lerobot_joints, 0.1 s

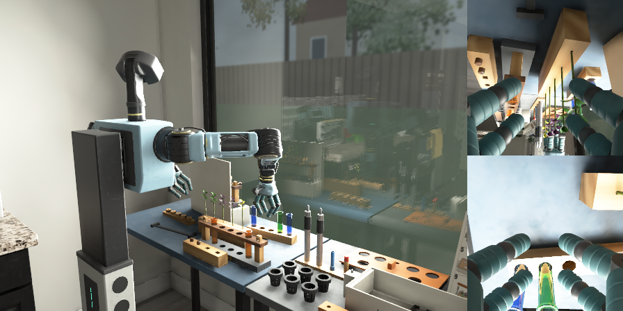R joints 93 44 -114 91 91 -66 -48, 514 -217 159, 4 3 -100, -7 100 2, 23, tips 19 -20 131, 19 19 131, -19 19 131, -19 -20 131. L joints 83 83 -109 126 -72 37 37, 383 179 201, 16 -65 -74, 97 24 0, 39, tips 19 28 131, 19 -28 131, -19 -27 131, -19 27 131. Torso joints 805. Base. Camera -636 -1184 673, 69 70 -18, 71 -71 -2
{"right_j1.pos": 92.8, "right_j2.pos": 43.8, "right_j3.pos": -113.7, "right_j4.pos": 90.7, "right_j5.pos": 91.3, "right_j6.pos": -65.5, "right_j7.pos": -47.8, "right_grip.pos": 20, "right_thumb_x.pos": 18.5, "right_thumb_y.pos": -19.9, "right_thumb_z.pos": 130.9, "right_index_x.pos": 18.6, "right_index_y.pos": 19.2, "right_index_z.pos": 130.6, "right_middle_x.pos": -18.6, "right_middle_y.pos": 19.5, "right_middle_z.pos": 131.0, "right_ring_x.pos": -18.6, "right_ring_y.pos": -19.6, "right_ring_z.pos": 131.1, "left_j1.pos": 83.0, "left_j2.pos": 83.2, "left_j3.pos": -108.6, "left_j4.pos": 125.6, "left_j5.pos": -71.6, "left_j6.pos": 37.4, "left_j7.pos": 37.3, "left_grip.pos": 35, "left_thumb_x.pos": 18.6, "left_thumb_y.pos": 27.7, "left_thumb_z.pos": 131.3, "left_index_x.pos": 18.6, "left_index_y.pos": -27.6, "left_index_z.pos": 131.0, "left_middle_x.pos": -18.6, "left_middle_y.pos": -27.0, "left_middle_z.pos": 131.1, "left_ring_x.pos": -18.6, "left_ring_y.pos": 27.1, "left_ring_z.pos": 131.1, "t1.pos": 804.7, "forward.pos": 0.0, "left.pos": 0.0, "turn_left.pos": 0.0}

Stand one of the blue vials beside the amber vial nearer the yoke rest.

{"right_j1.pos": 90.7, "right_j2.pos": 29.4, "right_j3.pos": -111.1, "right_j4.pos": 76.8, "right_j5.pos": 92.9, "right_j6.pos": -66.1, "right_j7.pos": -48.7, "right_grip.pos": 20, "right_thumb_x.pos": 18.5, "right_thumb_y.pos": -19.9, "right_thumb_z.pos": 130.8, "right_index_x.pos": 18.6, "right_index_y.pos": 19.3, "right_index_z.pos": 130.6, "right_middle_x.pos": -18.6, "right_middle_y.pos": 19.6, "right_middle_z.pos": 130.9, "right_ring_x.pos": -18.6, "right_ring_y.pos": -19.9, "right_ring_z.pos": 131.1, "left_j1.pos": 83.0, "left_j2.pos": 83.3, "left_j3.pos": -108.6, "left_j4.pos": 125.7, "left_j5.pos": -71.5, "left_j6.pos": 37.4, "left_j7.pos": 37.1, "left_grip.pos": 35, "left_thumb_x.pos": 18.6, "left_thumb_y.pos": 27.5, "left_thumb_z.pos": 131.9, "left_index_x.pos": 18.6, "left_index_y.pos": -26.8, "left_index_z.pos": 131.1, "left_middle_x.pos": -18.6, "left_middle_y.pos": -26.9, "left_middle_z.pos": 130.9, "left_ring_x.pos": -18.6, "left_ring_y.pos": 27.0, "left_ring_z.pos": 130.8, "t1.pos": 804.3, "forward.pos": 0.0, "left.pos": 0.0, "turn_left.pos": 0.0}
